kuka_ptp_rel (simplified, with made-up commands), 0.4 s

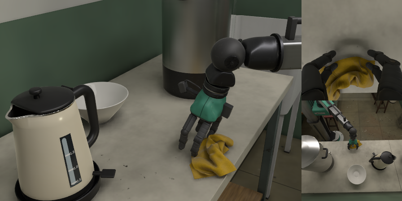R joints 54 117 117 -9 -78 127, 470 -641 20, 0 -26 -97, -100 0 0, 78, tips 19 -47 147, 18 47 147, -18 45 147, -18 -47 147. Torso joints 728. Camera 1111 -345 479, -74 -51 -44, -55 83 -3

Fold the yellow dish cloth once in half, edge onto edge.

PTP_REL {A1 -0.16, A2 -0.6, A3 -0.6, A4 -0.04, A5 -0.05, A6 0.16}
GRIP(77.2)
SET_torso({t1 -0.9})
